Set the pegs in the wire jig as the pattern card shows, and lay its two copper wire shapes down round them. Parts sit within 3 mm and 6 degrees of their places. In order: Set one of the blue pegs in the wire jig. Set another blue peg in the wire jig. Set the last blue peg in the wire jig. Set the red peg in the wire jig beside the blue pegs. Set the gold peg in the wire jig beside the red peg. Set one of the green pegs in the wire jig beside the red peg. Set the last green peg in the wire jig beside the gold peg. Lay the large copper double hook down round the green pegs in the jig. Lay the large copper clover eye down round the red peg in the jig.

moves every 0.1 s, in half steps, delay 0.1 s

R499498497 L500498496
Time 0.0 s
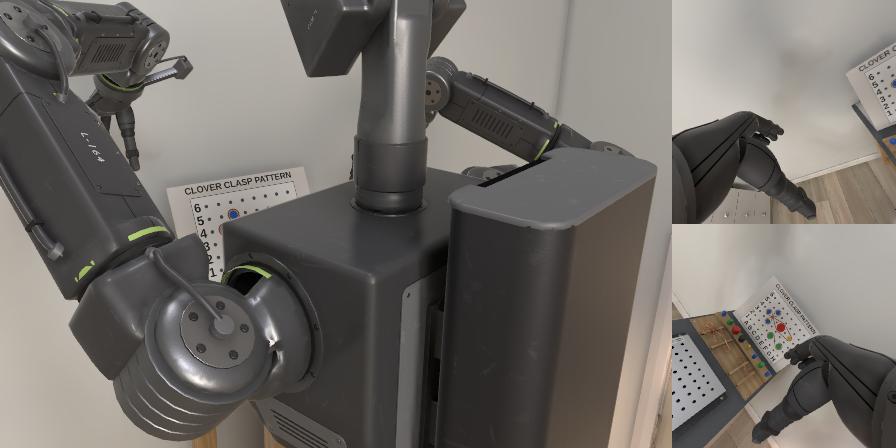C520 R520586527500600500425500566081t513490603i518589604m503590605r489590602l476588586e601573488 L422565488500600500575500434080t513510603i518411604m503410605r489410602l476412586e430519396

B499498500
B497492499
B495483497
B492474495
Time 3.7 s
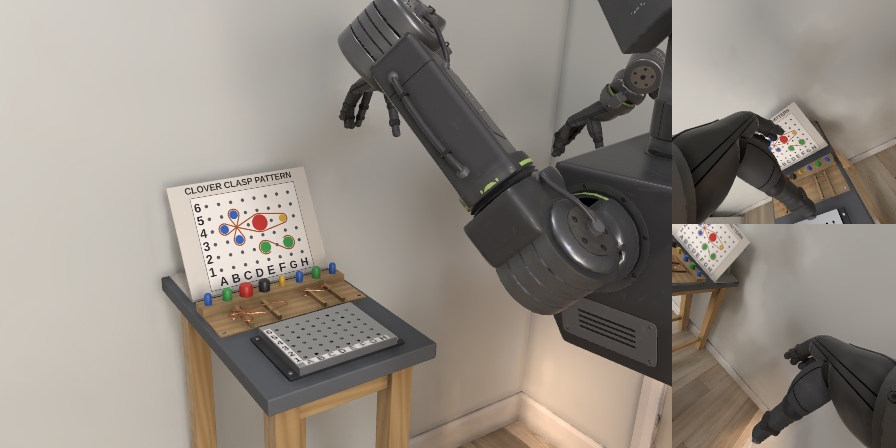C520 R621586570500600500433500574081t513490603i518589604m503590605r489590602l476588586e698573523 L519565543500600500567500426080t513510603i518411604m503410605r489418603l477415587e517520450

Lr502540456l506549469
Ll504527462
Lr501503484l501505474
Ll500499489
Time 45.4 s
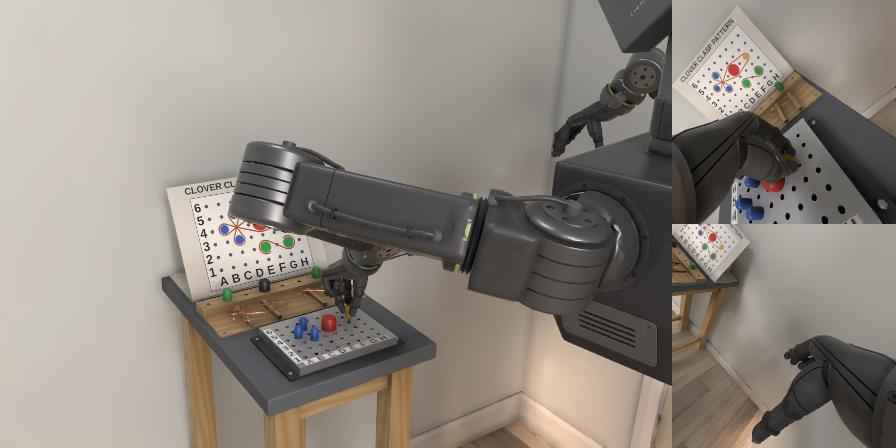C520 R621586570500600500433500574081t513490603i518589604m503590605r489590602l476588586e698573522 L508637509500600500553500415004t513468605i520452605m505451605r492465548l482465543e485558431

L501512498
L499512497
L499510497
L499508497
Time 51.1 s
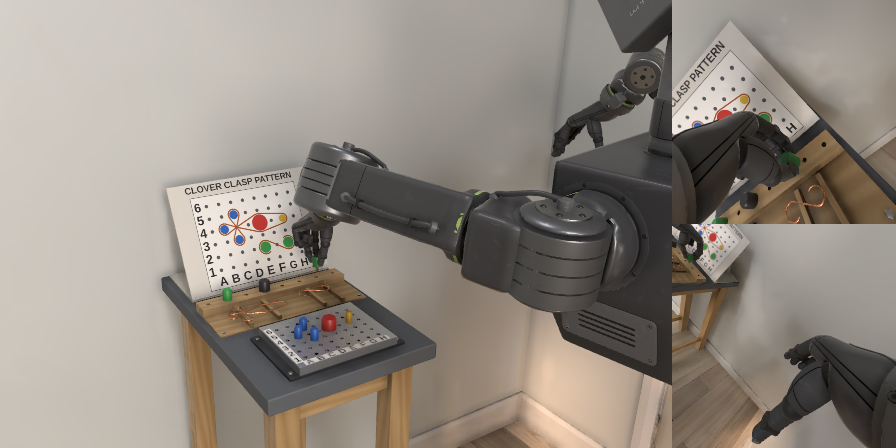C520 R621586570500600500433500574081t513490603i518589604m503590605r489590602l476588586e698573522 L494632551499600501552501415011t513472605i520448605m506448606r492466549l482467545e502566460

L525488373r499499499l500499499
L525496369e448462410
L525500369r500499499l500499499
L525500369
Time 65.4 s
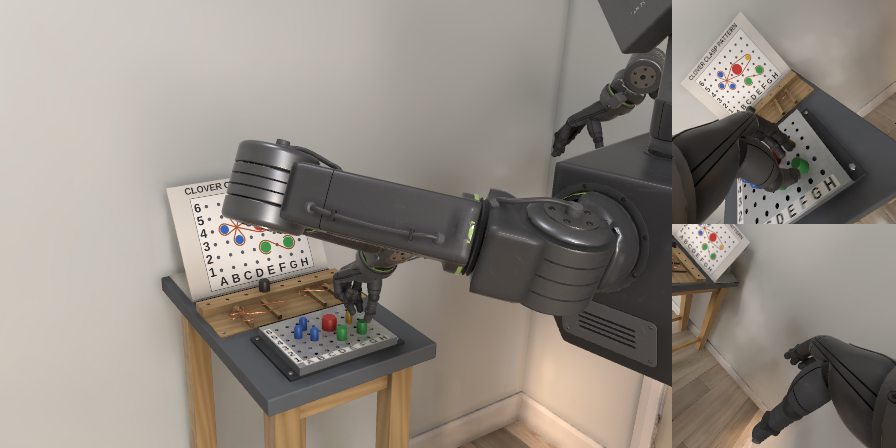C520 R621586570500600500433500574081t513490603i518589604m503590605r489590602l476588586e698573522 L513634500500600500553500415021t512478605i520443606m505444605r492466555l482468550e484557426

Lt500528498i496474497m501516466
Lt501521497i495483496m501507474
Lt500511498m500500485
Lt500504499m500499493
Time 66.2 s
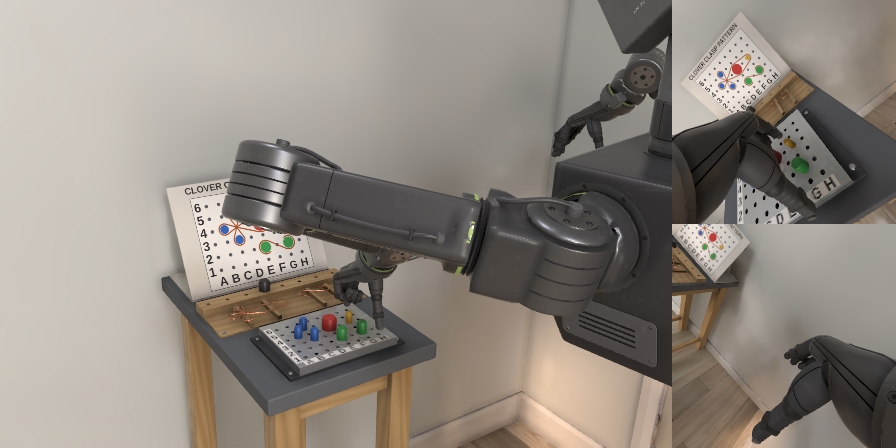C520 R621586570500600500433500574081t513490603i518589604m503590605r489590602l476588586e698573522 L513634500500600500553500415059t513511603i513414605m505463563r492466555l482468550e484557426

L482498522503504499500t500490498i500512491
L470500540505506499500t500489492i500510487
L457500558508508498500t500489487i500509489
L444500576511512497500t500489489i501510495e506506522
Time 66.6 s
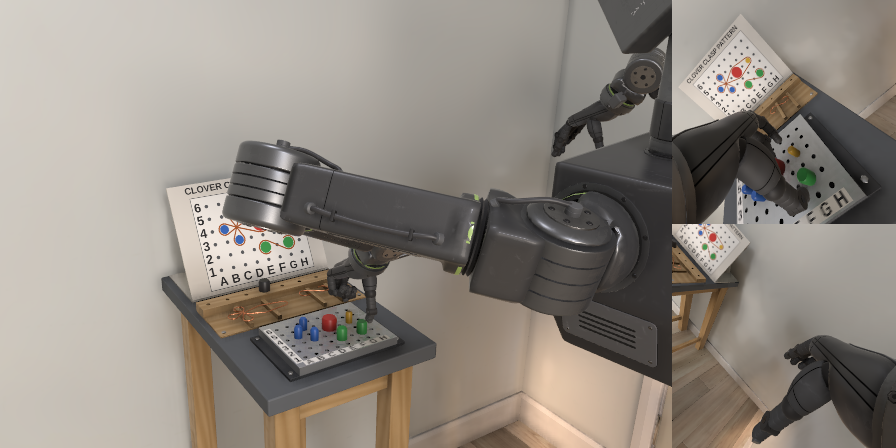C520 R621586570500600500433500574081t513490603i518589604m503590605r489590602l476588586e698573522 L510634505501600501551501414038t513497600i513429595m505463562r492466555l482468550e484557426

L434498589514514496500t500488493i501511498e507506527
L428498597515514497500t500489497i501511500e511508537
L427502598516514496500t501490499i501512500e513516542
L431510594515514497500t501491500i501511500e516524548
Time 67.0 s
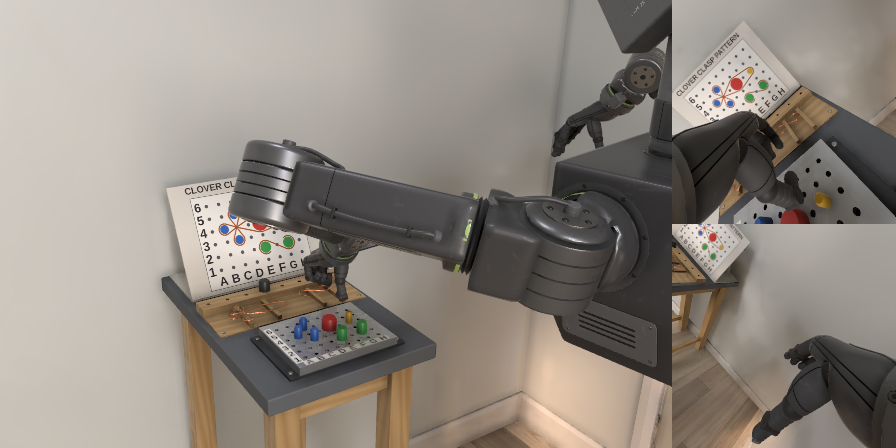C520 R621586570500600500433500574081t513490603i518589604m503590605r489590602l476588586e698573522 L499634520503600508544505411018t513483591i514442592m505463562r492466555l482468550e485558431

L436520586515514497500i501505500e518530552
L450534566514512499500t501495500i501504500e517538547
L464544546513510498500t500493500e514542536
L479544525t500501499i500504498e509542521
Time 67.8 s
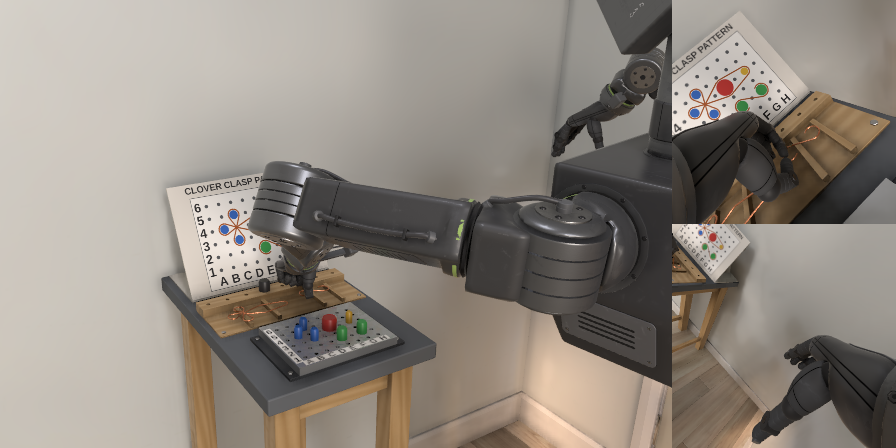C520 R621586570500600500433500574081t513490603i518589604m503590605r489590602l476588586e698573522 L488644537507598517536513408000t515471589i516455590m505463562r491466555l482467550e489567442

Lt500494497i501506497m500500499r500500499l500500499
L499500497t500499500i500499500m499500500r499500500l500501500
Lm500500501r500500501
Li499496502m500500501r500500501l500500501
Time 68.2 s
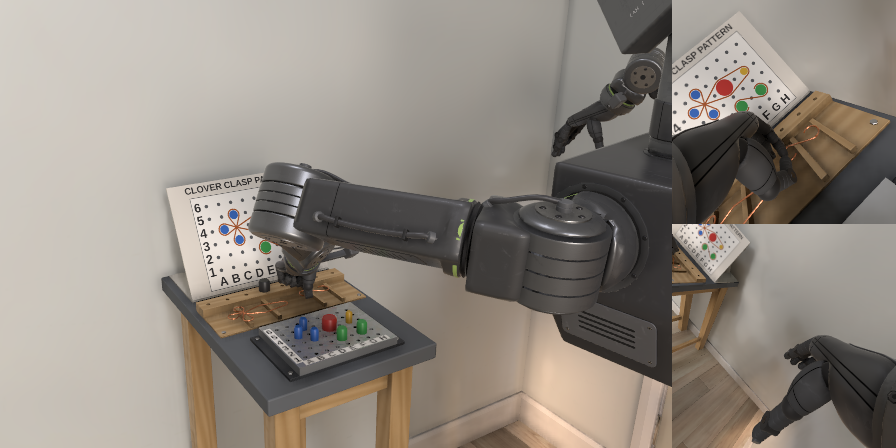C520 R621586570500600500433500574081t513490603i518589604m503590605r489590602l476588586e698573522 L488644537506598517536514408000t515468589i516454590m505464562r491466555l482467550e489568442

hold
L501502498
L502508501
L502512504
L502514504
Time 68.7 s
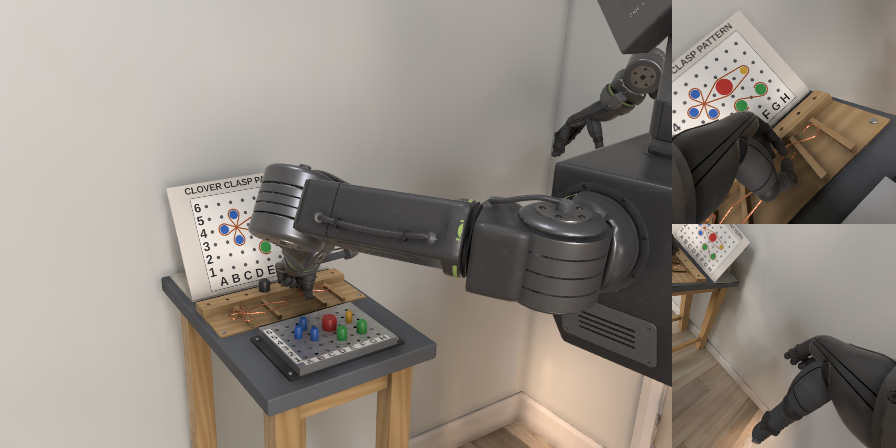C520 R621586570500600500433500574081t513490603i518589604m503590605r489590602l476588586e698573522 L488645537506598517536514408000t515470590i515452592m505463563r491466556l482467550e489568442

L502510501
L501506498
hold
hold
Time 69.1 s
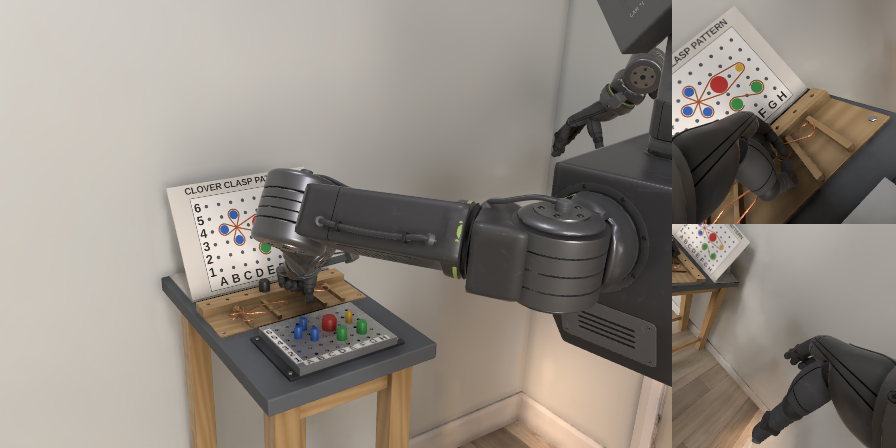C520 R621586570500600500433500574081t513490603i518589604m503590605r489590602l476588586e698573522 L488647538506598517536514408000t515470590i515452592m505463563r491466556l482467550e490570443

Lt500495500i501505500
hold
Lt500495500i501505500
Lt500500499i500501500
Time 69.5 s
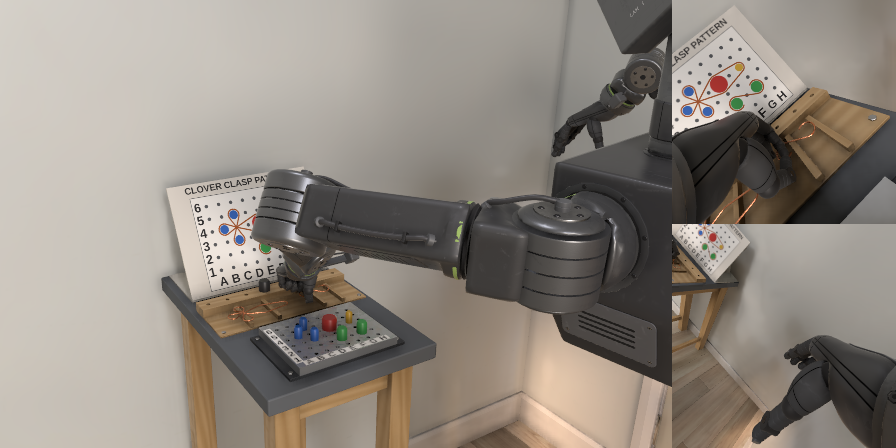C520 R621586570500600500433500574081t513490603i518589604m503590605r489590602l476588586e698573522 L488647538506598517536514408000t515466591i516455592m505464563r491466556l482467550e490570443

Lt500497498i500504498m500500499r500500499l501500499
Lt501493496i501507495m500500497r500500497l501500498
Lt502491495i502508494
Li502508495m500500497r500500497l501500498
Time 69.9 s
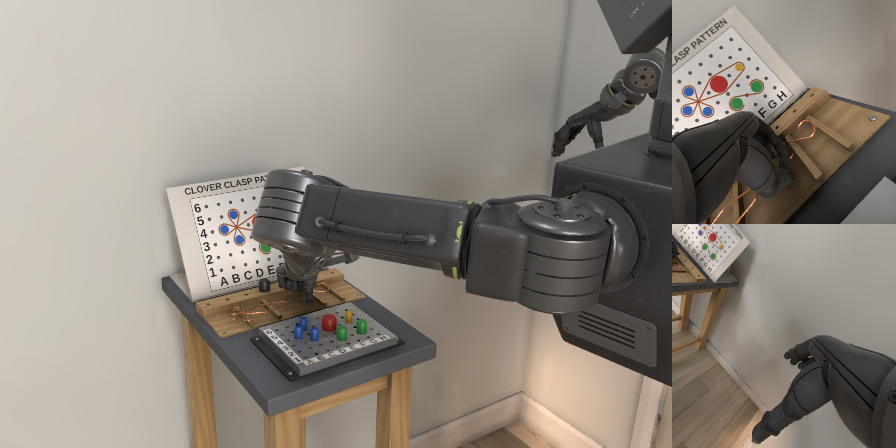C520 R621586570500600500433500574081t513490603i518589604m503590605r489590602l476588586e698573522 L488647538506598517536514408000t514465590i516457592m505463561r491466554l482467549e490570443

Lm500500497l501500498
Lt501494497i501506496r500500498
L499496497t500498499i500502499m500500497r500500498l500500498
L499492497r500500498l500500498
L499488497r500499499l500499499
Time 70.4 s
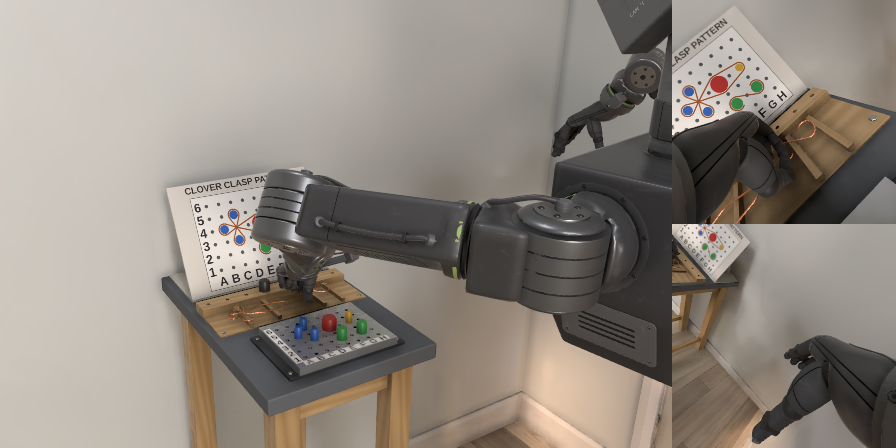C520 R621586570500600500433500574081t513490603i518589604m503590605r489590602l476588586e698573522 L488647538506598517536514408000t514466590i516457592m505463556r492467551l483467546e490570443

L502484497
L502480497m500500501
L501478498t501498499
L499480497
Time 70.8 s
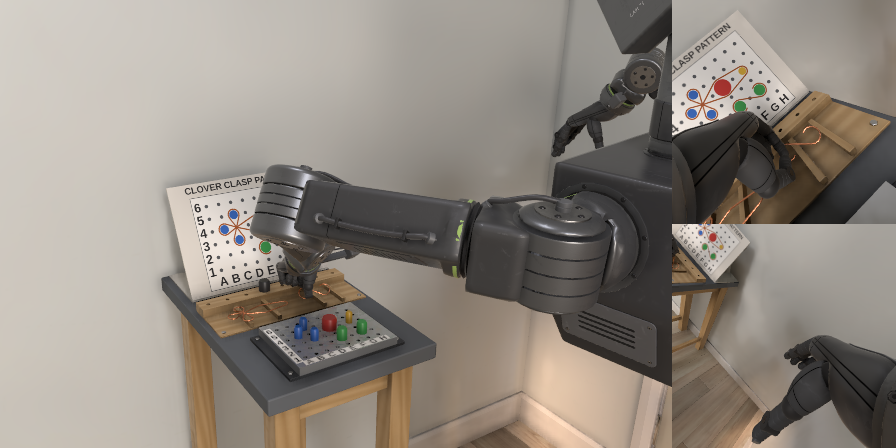C520 R621586570500600500433500574081t513490603i518589604m503590605r489590602l476588586e698573522 L488644538506598517536514408000t514466590i516457592m505463556r492466550l482466545e490568442

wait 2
Lt500499499
Li500501499
Lm500500501
L501500498l500500501
L497500505494506499500t500500499i500500499m500500502r500500501e514486524
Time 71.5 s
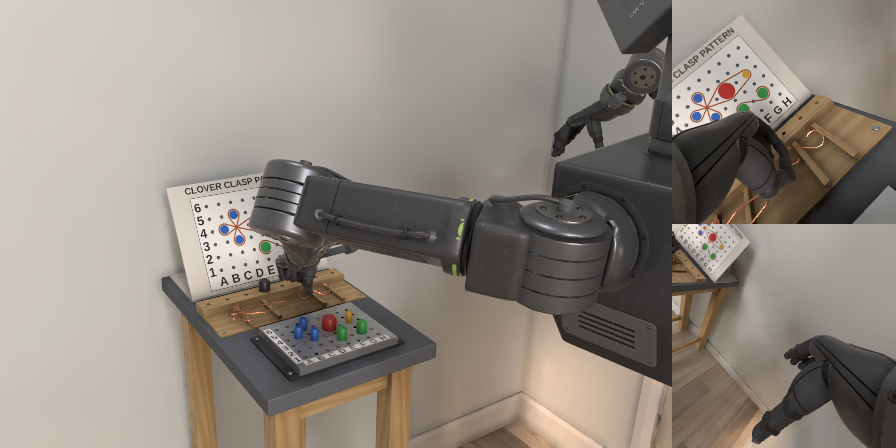C520 R621586570500600500433500574081t513490603i518589604m503590605r489590602l476588586e698573522 L488642538506598517536514408000t515466590i516456592m505463557r492466550l482466546e489567442

L492500514486512496500t500502500i500497500m500500504r500500503l501501502e523484536
L489496523482516494500t500504501i499495501m500500504r500500503l500501503e524502542
L489496526482516494500i499496501m500500504r500499503e519528532
L492498521489514496500r500500502
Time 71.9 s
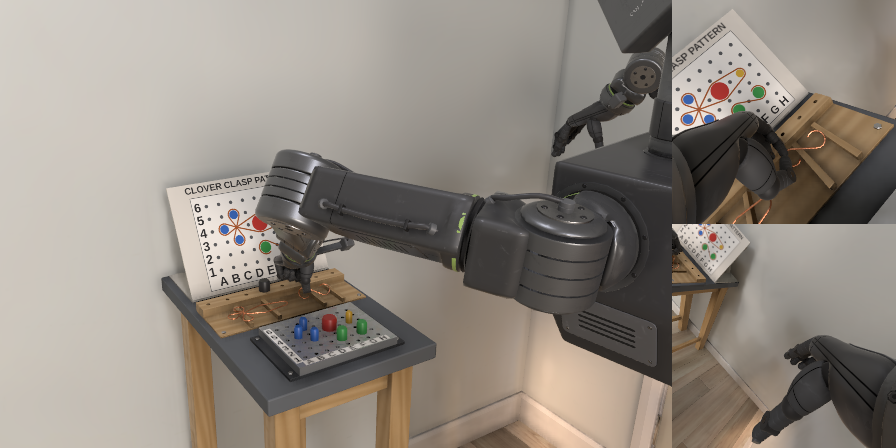C520 R621586570500600500433500574081t513490603i518589604m503590605r489590602l476588586e698573522 L487643539508599511531508405000t514468590i516453592m506464560r492466553l482467548e492565447

L494500515l500500501
L498500508498504499500
L499500502r500501501
hold
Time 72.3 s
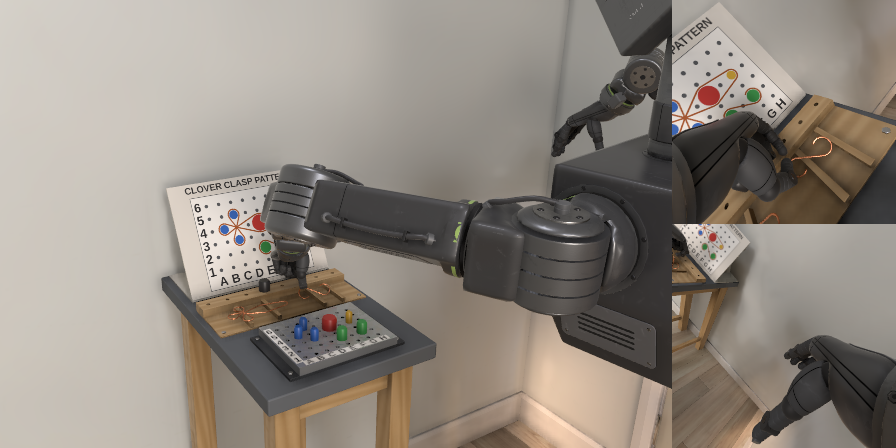C520 R621586570500600500433500574081t513490603i518589604m503590605r489590602l476588586e698573523 L486643543511599505525502403000t514470591i515451592m506464563r492466555l482467549e494570449

hold
L501498494501498503500
L505500491499496506500t500499500
L505502491498496508500
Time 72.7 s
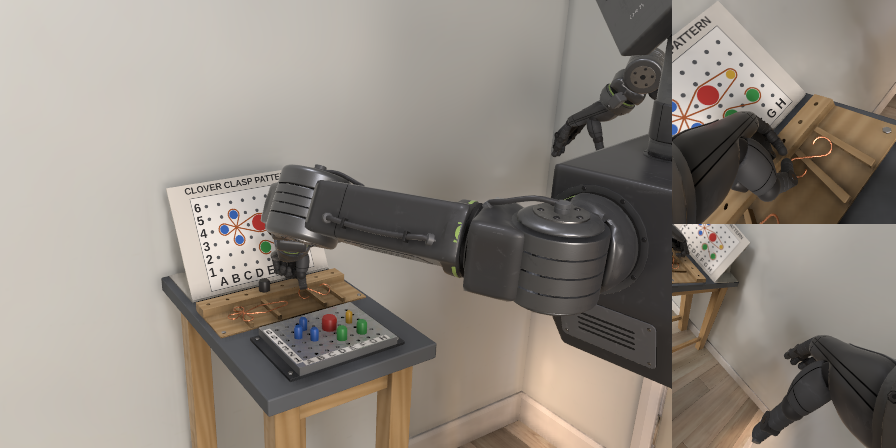C520 R621586570500600500433500574081t513490603i518589604m503590605r489590602l476588586e698573523 L486643543510599505526502403000t514470591i515451592m506464563r492467556l482467550e494570449

L506506494498496508500
Le501502503
L502504497
hold
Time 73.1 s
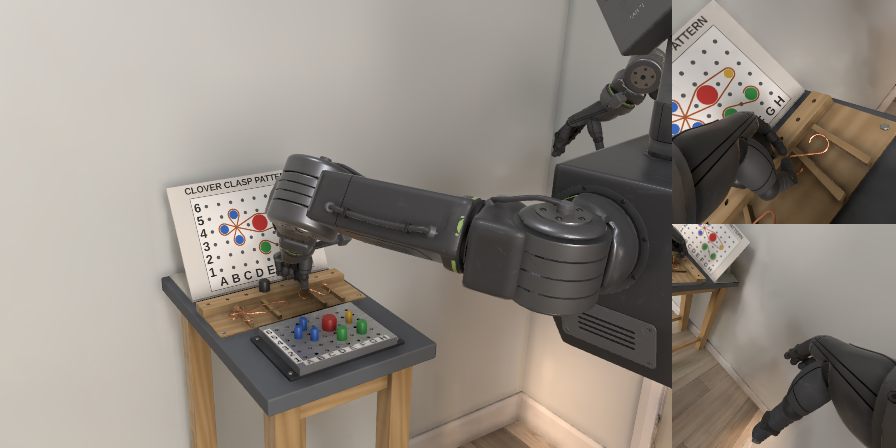C520 R621586570500600500433500574081t513490603i518589604m503590605r489590602l476588586e698573523 L486644542506600504528502404000t514469591i515451592m506464563r492467556l482467550e494568450

Lt500498500i500503500
Lt500496500i501505500
Lt500496500i501505499
Lt500496500
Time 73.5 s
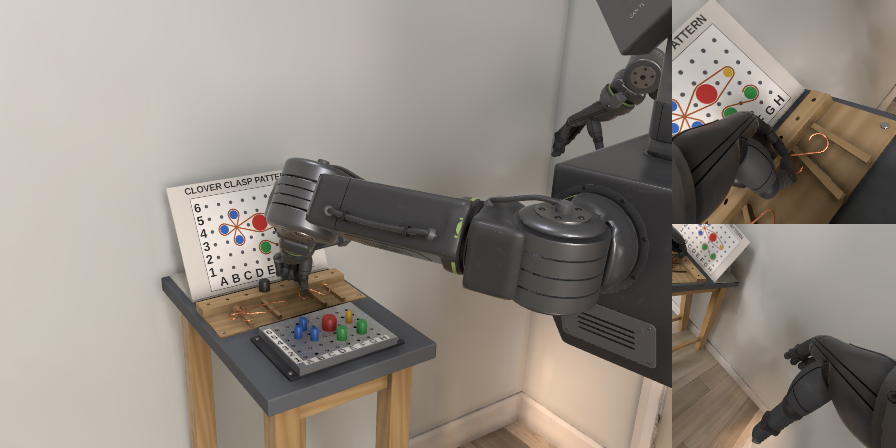C520 R621586570500600500433500574081t513490603i518589604m503590605r489590602l476588586e698573523 L486644542506600504528502404000t514467591i516455592m506464563r492467556l482467550e494569450

Lt500499499i500502499m500500499
Lt501496497i501505497m500500498r500499498l500500499
Lt501498498i501504498m500500497r500500497l501500498
Lm500500497
Lr500500498l500500498
L499494497t500498499m500500498
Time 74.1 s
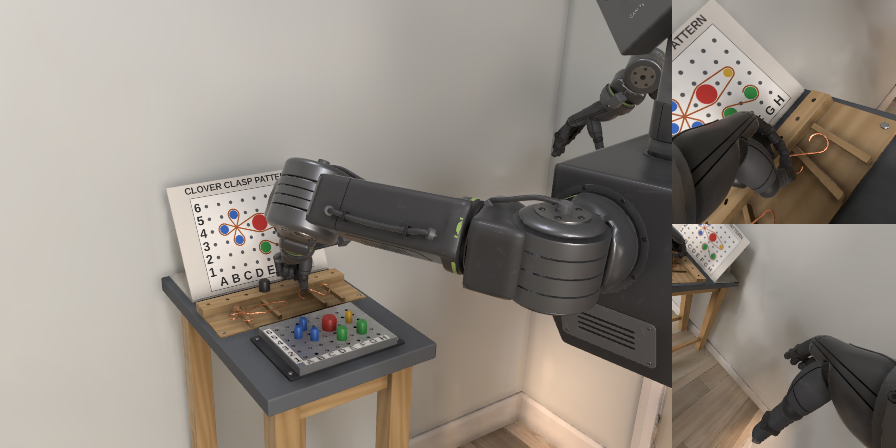C520 R621586570500600500433500574081t513490603i518589604m503590605r489590602l476588586e698573523 L486644542506600504528502404000t515466590i517457592m506464559r492467553l482467548e494569450

L499490497r500499499l500499499
L501484498i500502499r500499499
L502482497
L502480497
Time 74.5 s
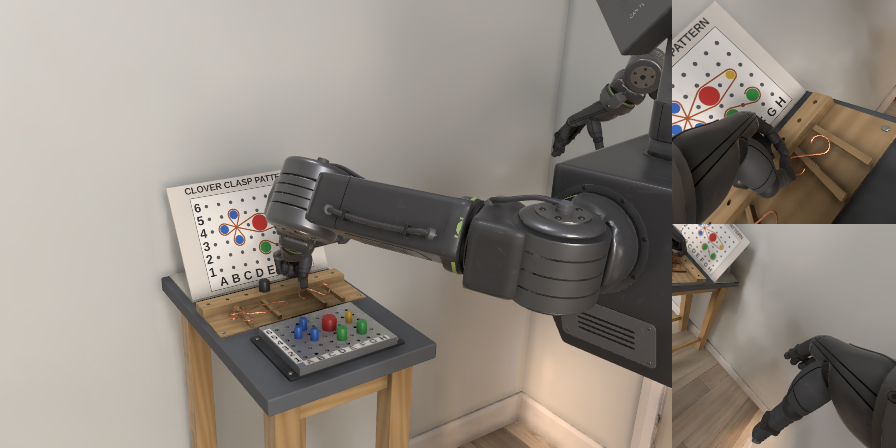C520 R621586570500600500433500574081t513490603i518589604m503590605r489590602l476588586e698573523 L486642542506600504528502404000t515466590i516457592m506464558r492466552l482466546e494568450

L500480496
L499484497t500499499
hold
hold
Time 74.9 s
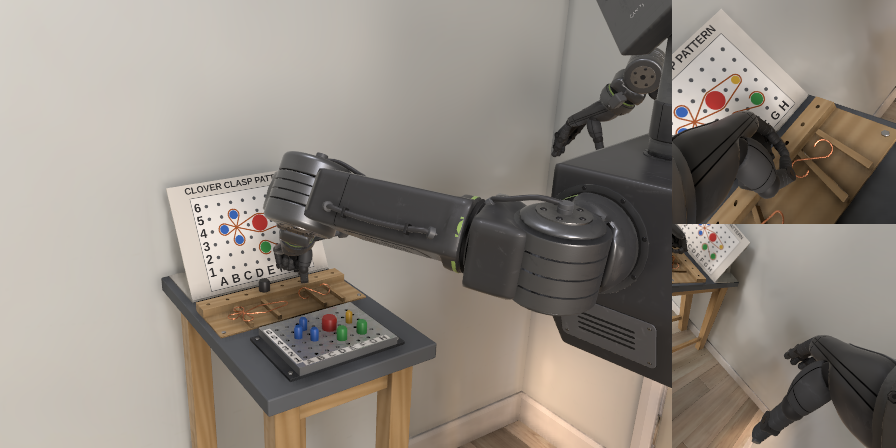C520 R621586570500600500433500574081t513490603i518589604m503590605r489590602l476588586e698573523 L486640542506600504528502404000t515466590i516457592m506464558r492465551l482466546e494566449

hold
hold
L498506499502500497500i500501499
L497512501503500495500t500501500i499498500m500500502r500500501l500500501
L497516501t500503500i499495500m500500504r500500502l500501502
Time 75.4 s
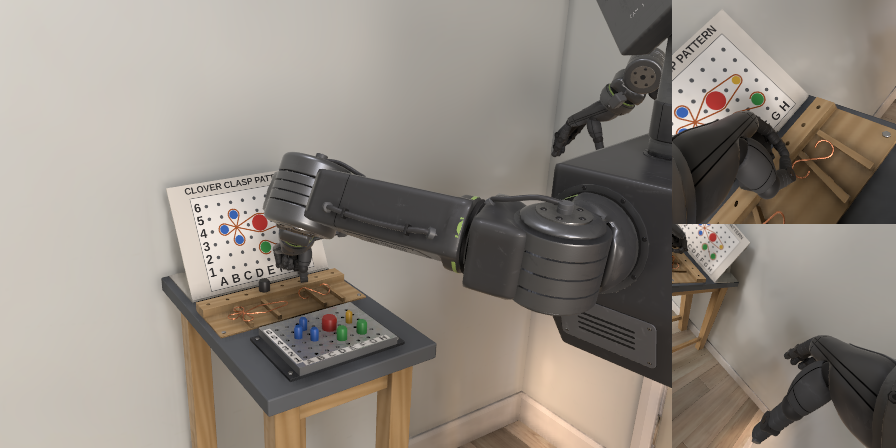C520 R621586570500600500433500574081t513490603i518589604m503590605r489590602l476588586e698573523 L486640542507600504528502404000t514466590i516457591m506464558r492465551l482466546e494566449

L497516501i499495500m500500504r499500503l500501503
hold
hold
Lr500500501
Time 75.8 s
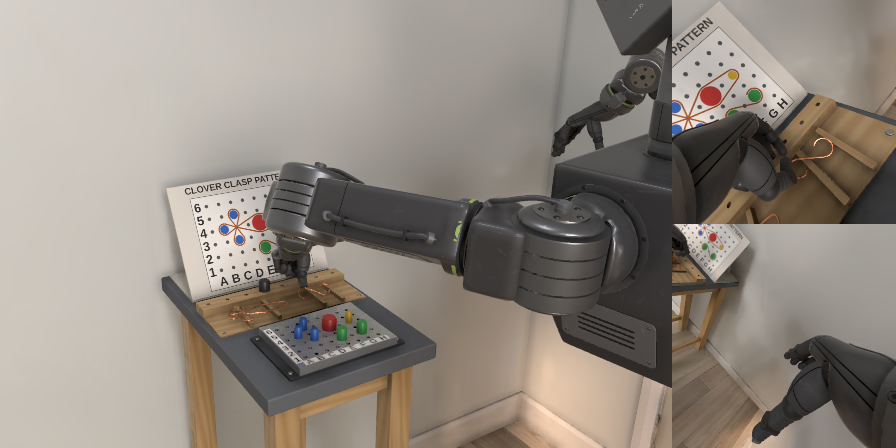C520 R621586570500600500433500574081t513490603i518589604m503590605r489590602l476588586e698573523 L486642543509600505528502404000t514469590i515451592m506464562r491466554l482467549e494569449

hold
Lr500501501
hold
L503500495
L505502491
L506504490499500502500
L504506493
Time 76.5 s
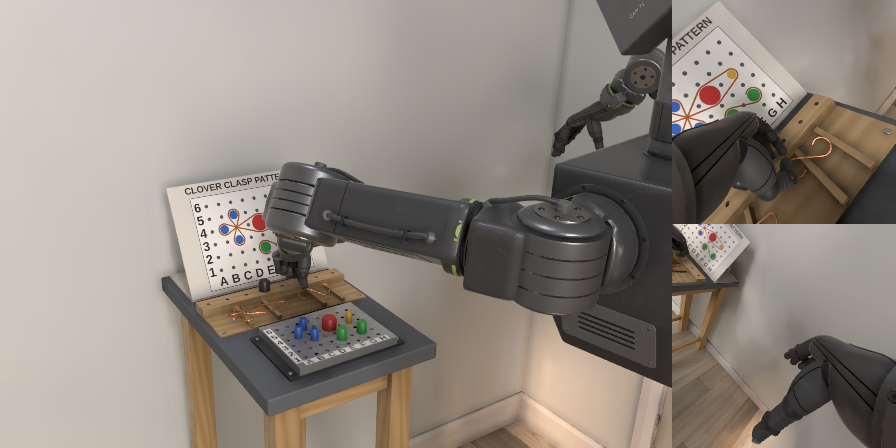C520 R621586570500600500433500574081t513490603i518589604m503590605r489590602l476588586e698573523 L486643542509600505528502404000t514469590i515451592m506464562r491466556l482467550e494569449

L503506495
hold
hold
hold
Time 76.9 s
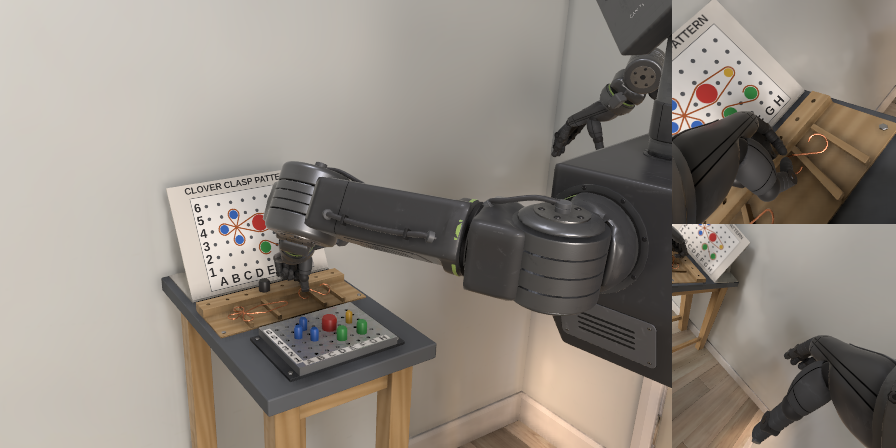C520 R621586570500600500433500574081t513490603i518589604m503590605r489590602l476588586e698573523 L487644542508600504528502404000t514469590i515451592m506464562r491466556l482467550e494569449

Lt500496500i500504500
hold
Lt500496501i500504500
Lt500497501i500503500
Lt501500500i500501499
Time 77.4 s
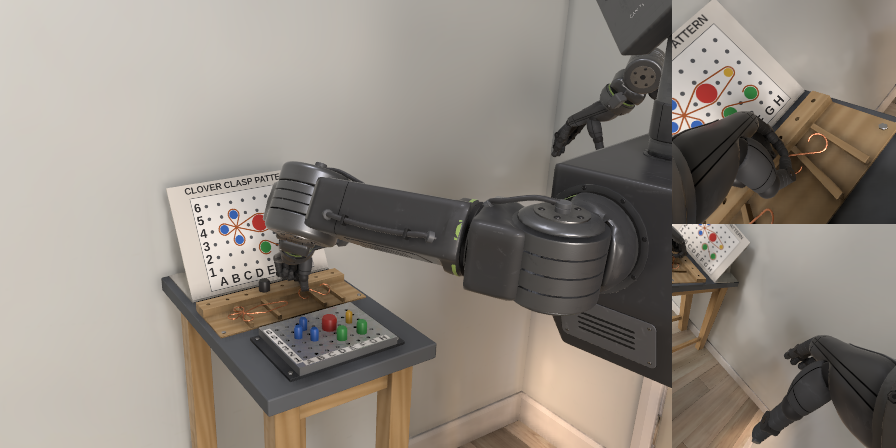C520 R621586570500600500433500574081t513490603i518589604m503590605r489590602l476588586e698573523 L487644542508600504528502404000t514466590i516455592m506464562r491466556l482467550e494569449

Lt501497498i501505498m500500499r500500499
Lt501498498i501504498m500500498r500500498l500500498
Lt500498499m500500497r500500497
L501496498l501500498
L501494498m500500498r500499498l501499498
L501488498m500500498
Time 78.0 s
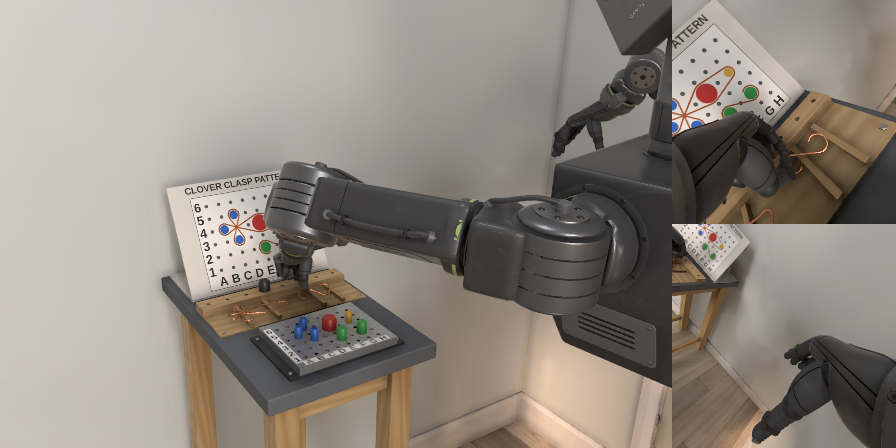C520 R621586570500600500433500574081t513490603i518589604m503590605r489590602l476588586e698573523 L487644542508600504528502404000t515465590i516456592m506464559r491467553l482467547e494569449

L499484497i500502499r500499498
L499480497e501486498
L499478497e502482501
L502480497e501486503
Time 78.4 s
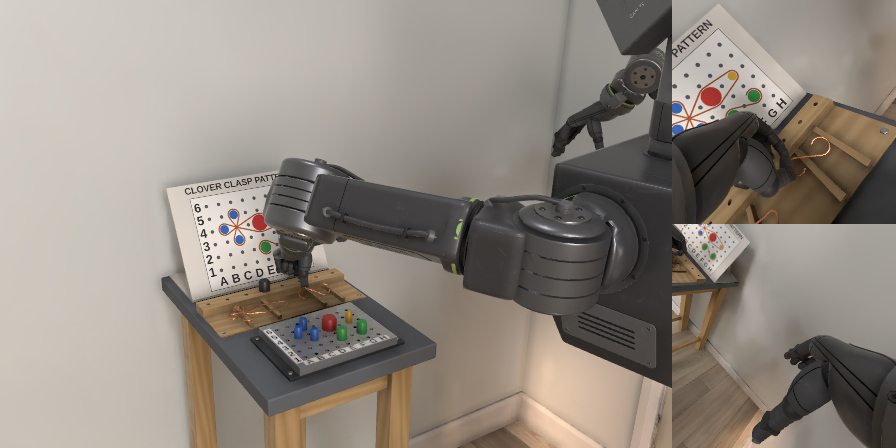C520 R621586570500600500433500574081t513490603i518589604m503590605r489590602l476588586e698573523 L486642542508600504528502404000t515465590i516456592m506464557r491466551l482466546e493568449

hold
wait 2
L499498497
Lt500499499
Li500501499
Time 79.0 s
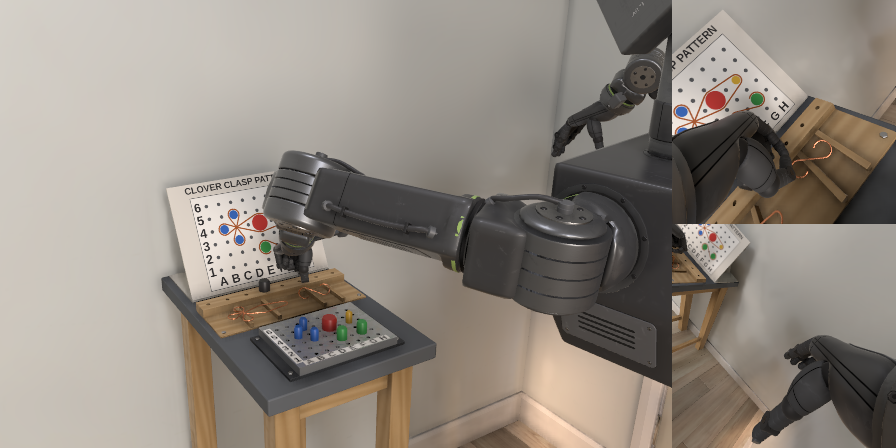C520 R621586570500600500433500574081t513490603i518589604m503590605r489590602l476588586e698573523 L487640542508600504528502404000t515465590i516456592m506464557r491466551l482466546e493566449

L497504501t500500499i500500499m500500501r500500501l500500501
L496510502501500498500t500502500i500497500m500500502r500501502l500501502
L496516502t500504500i499495500m500501503r500501504l500501503
L497516501m500501503
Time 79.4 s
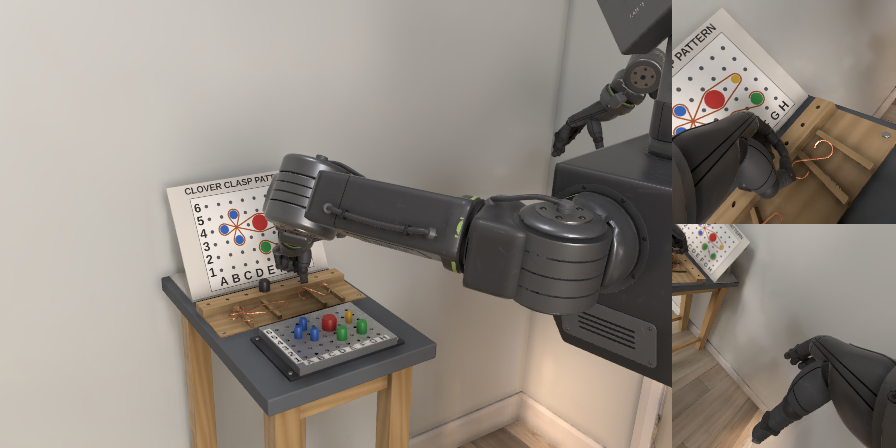C520 R621586570500600500433500574081t513490603i518589604m503590605r489590602l476588586e698573523 L486641542508600504528502404000t515467590i516454592m506464559r492466553l482467547e494567449

L498512499m499500502
Ll500500501
Lm500499501
Lm500499501
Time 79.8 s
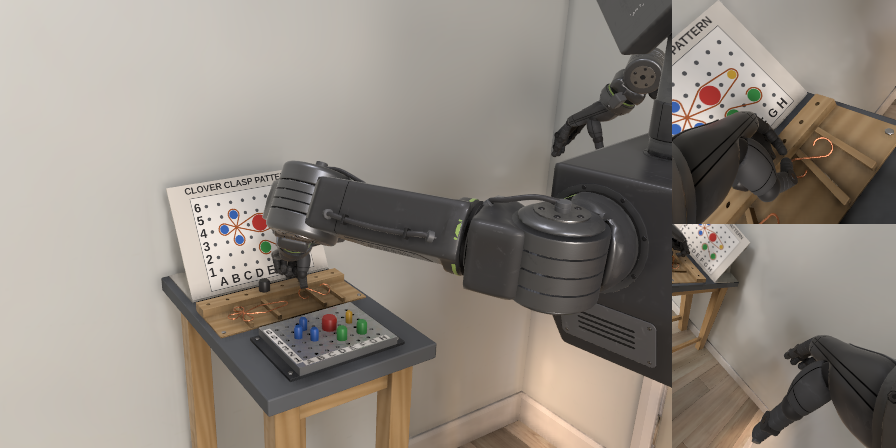C520 R621586570500600500433500574081t513490603i518589604m503590605r489590602l476588586e698573523 L486643543509600505528502404000t514470590i515451592m505464562r492467555l482467550e494569450

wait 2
L504498493
L506500490
L505504491499500502500
L504506493
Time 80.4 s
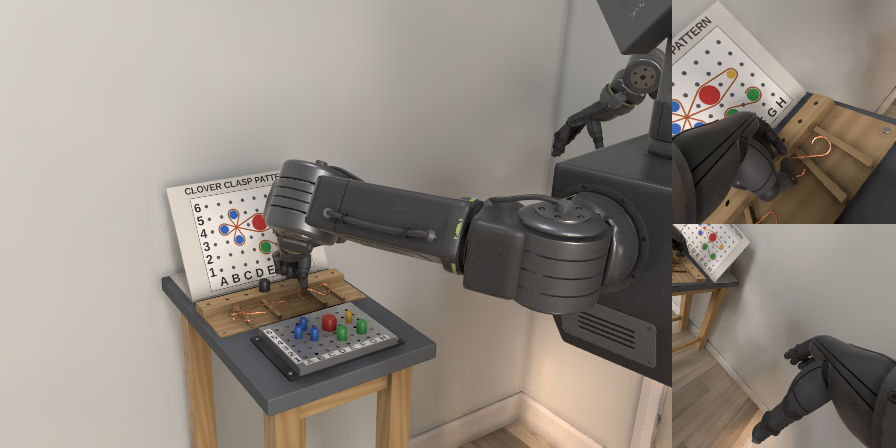C520 R621586570500600500433500574081t513490603i518589604m503590605r489590602l476588586e698573523 L486643542509600505528502404000t514470590i515451592m505463562r492467555l482467550e494569449

L502506497
hold
L501500498
Lt500498500i500502500
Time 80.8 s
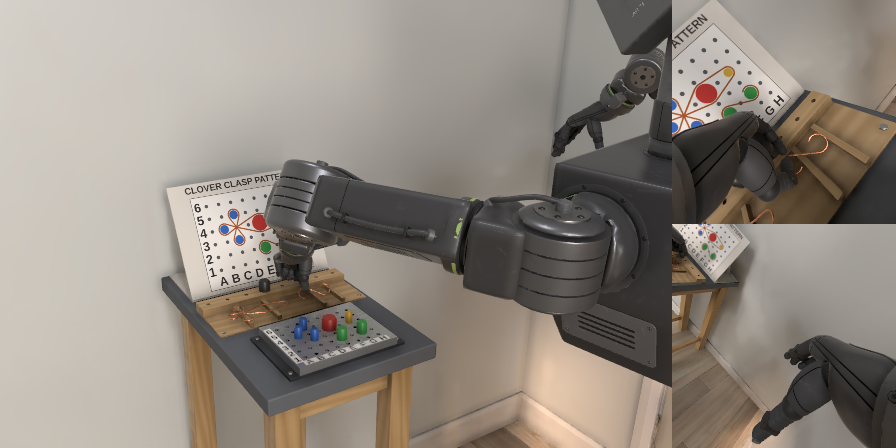C520 R621586570500600500433500574081t513490603i518589604m503590605r489590602l476588586e698573523 L487644542508600504528502404000t514470590i515451592m505463562r492467555l482467550e494569450

Lt500496500i500504500
hold
Lt500496501i501504500
Li501503500
Lt500501500i500500499
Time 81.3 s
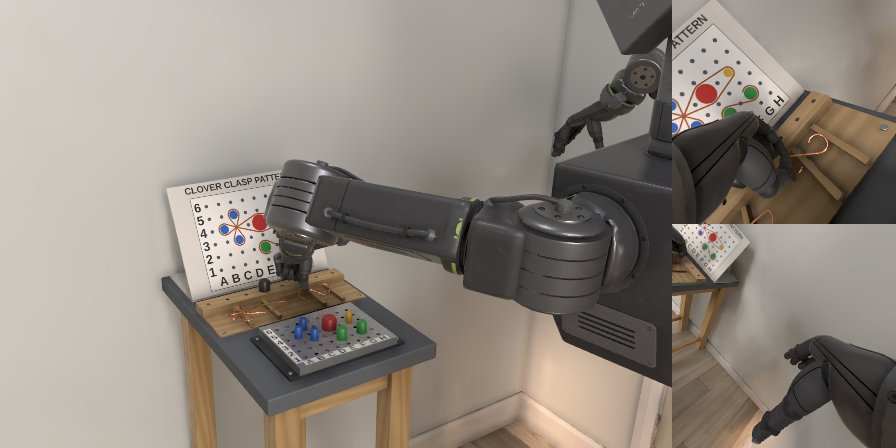C520 R621586570500600500433500574081t513490603i518589604m503590605r489590602l476588586e698573523 L487644542508600504528502404000t515466590i516454592m505463562r492467555l482467550e494569450

Lt500497498i500504498m500500499
Lt501494496i501507496m500500497r500500498l501500498
Lt502491495i502509495
L500494496t501497498i501503498m500500497r500500497
L500490496t500498499i500502499m500500497l500500498
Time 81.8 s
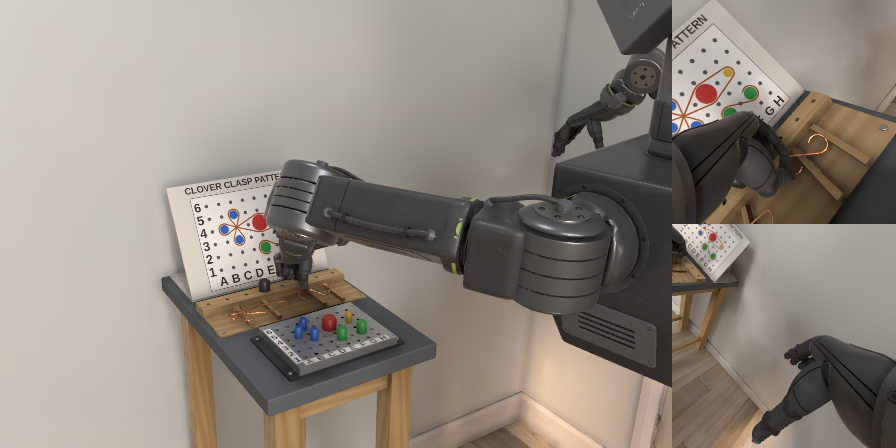C520 R621586570500600500433500574081t513490603i518589604m503590605r489590602l476588586e698573523 L487644542508600504528502404000t514465590i516456591m505463560r492467554l482467548e494569450

L499484497r500500498
L499480497m500500498r500499498
L499478497m500500499l500499499
L502480497t501498499
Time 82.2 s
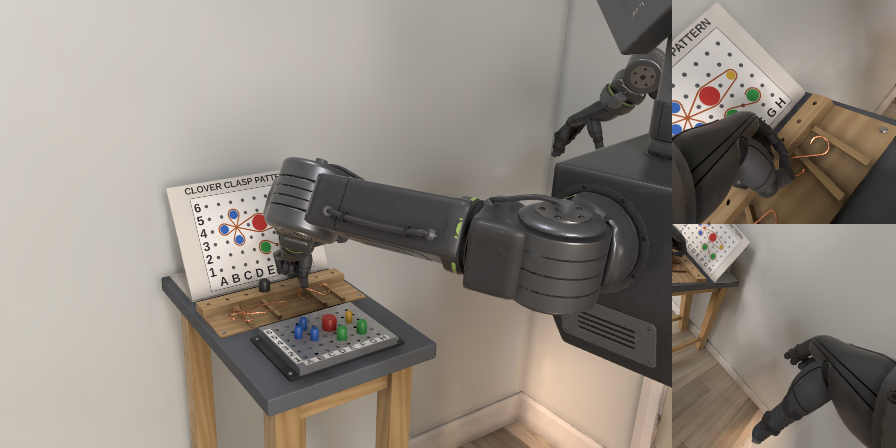C520 R621586570500600500433500574081t513490603i518589604m503590605r489590602l476588586e698573523 L487642542508600504528502404000t514465590i516456592m505463557r492466551l482467546e494568449

L502486497m500500501
hold
hold
Li500501499
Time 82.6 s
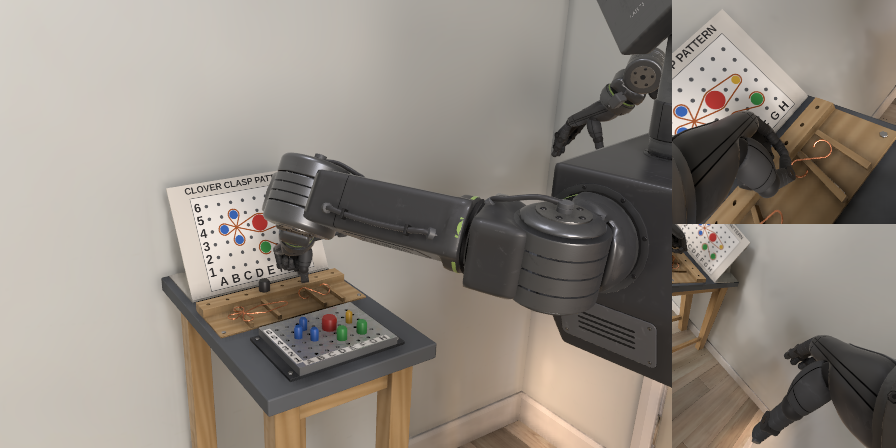C520 R621586570500600500433500574081t513490603i518589604m503590605r489590602l476588586e698573523 L487640542508600504528502404000t515465590i516456592m505463557r492466550l482466546e493566449

Lt500499499
hold
L498500499r500500501l500500501
L496508502501500498500t500501500i500498500m500500502r500500502l501501502
L495514504t500504500i499496500m500501503l500501503
L496518502t500504501i499495501m500501503r500500502l500501503
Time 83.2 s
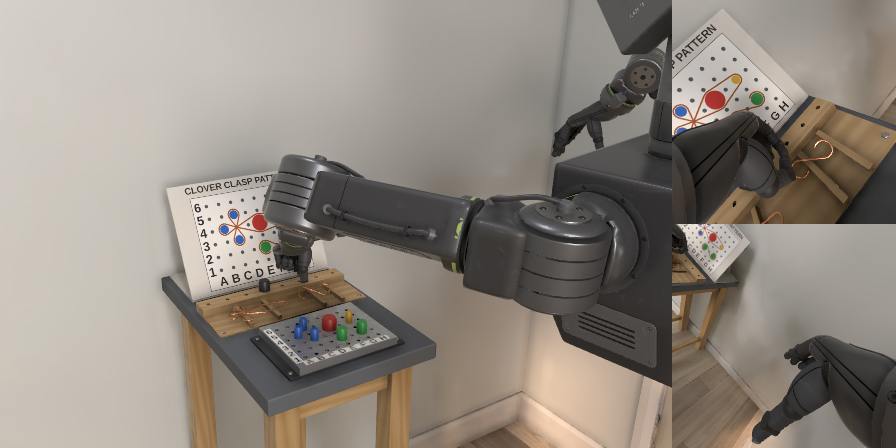C520 R621586570500600500433500574081t513490603i518589604m503590605r489590602l476588586e698573523 L486640542508600504528502404000t514466590i516455591m505463558r492466552l482467547e493567449

L498514499m500500503r500500502
L499508497i500498500
Lr500500502
hold
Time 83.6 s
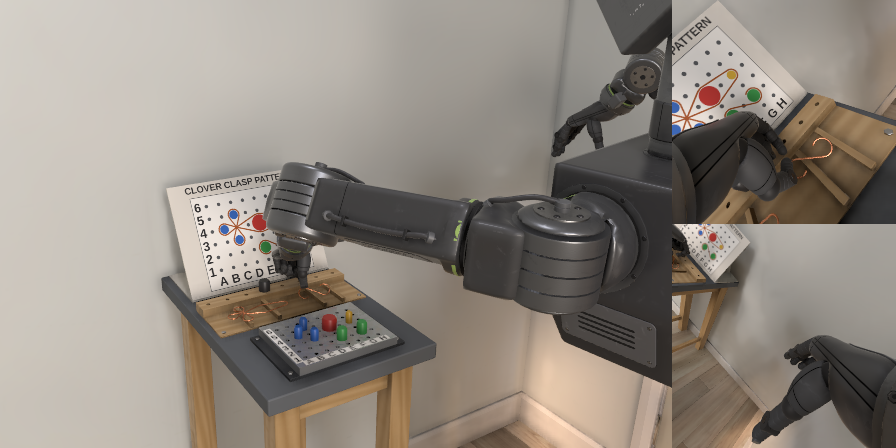C520 R621586570500600500433500574081t513490603i518589604m503590605r489590602l476588586e698573523 L486643543509600504528502404000t514470591i515450592m505464562r492466554l482467550e494570450

hold
L501500494
L505502491
L505504491501500503500
L504506493
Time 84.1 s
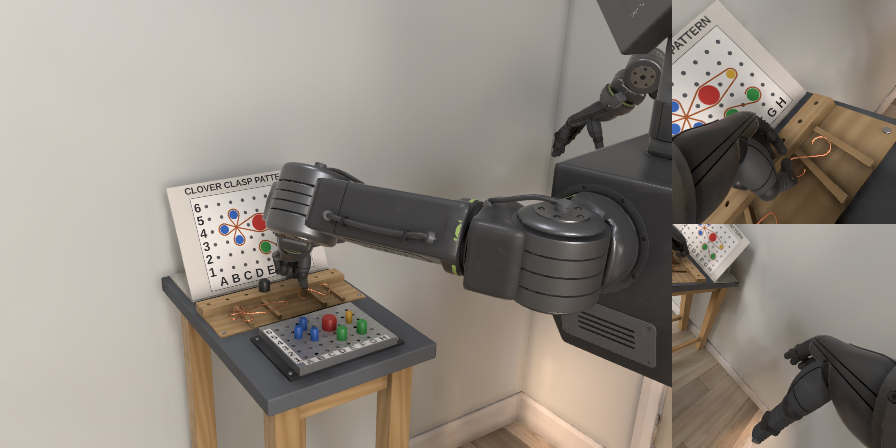C520 R621586570500600500433500574081t513490603i518589604m503590605r489590602l476588586e698573523 L486643542509600504528502404000t514470591i515450592m505464562r492466555l482467550e494570449

hold
hold
L499500497
Lt500497499i500502500
Lt500495499i500504500
